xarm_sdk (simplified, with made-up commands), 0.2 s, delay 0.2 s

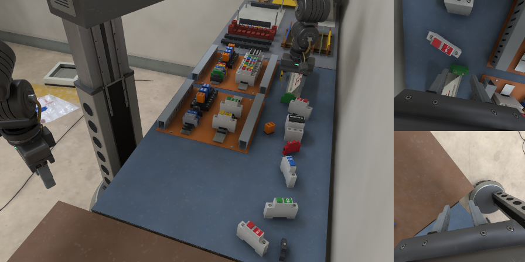R 301 -459 173, 0 0 -100, -99 13 0, 42. L 502 378 76, 0 0 -100, -93 -36 0, 52. Base. Camera 855 -594 712, -48 58 -66, 77 64 1
right.set_servo_cartesian([300.9, -459.3, 173.2, 180.0, 0.0, -97.3])
right.set_gripper_position(324)
left.set_servo_cartesian([501.9, 377.6, 76.0, 180.0, 0.0, -69.1])
left.set_gripper_position(399)
base.move(0.0, 0.0, 0.0)

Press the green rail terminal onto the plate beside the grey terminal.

right.set_servo_cartesian([300.9, -459.4, 173.1, 180.0, 0.0, -97.3])
left.set_servo_cartesian([502.2, 377.2, 57.3, 180.0, 0.0, -69.0])
